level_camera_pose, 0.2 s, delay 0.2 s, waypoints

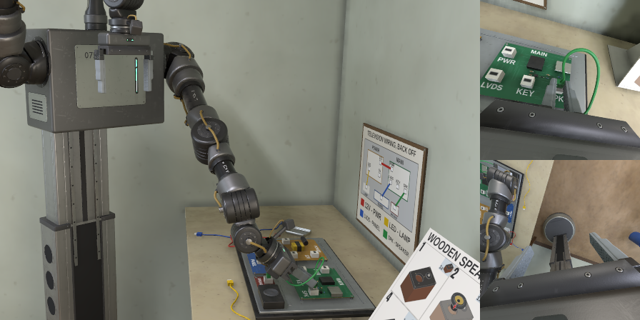R -264 95 1230, 0 100 0, -73 0 -68, 110. L 192 575 1245, 80 59 9, 11 0 -99, 15. Base. Camera 640, 0 21 98, 100 -2 0
R434524557500600500427500432110 L548644561580559509511500401015 B500500500

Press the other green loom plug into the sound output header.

L548646561579560510512501401000
